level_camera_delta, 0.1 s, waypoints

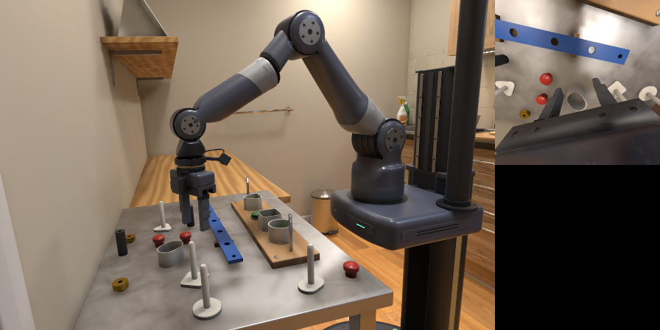R -135 261 660, -1 100 -2, 72 0 -70, 59. Base. Camera 342, -1 20 98, 100 6 0

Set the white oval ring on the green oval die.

R473507486501490499501 B500500500
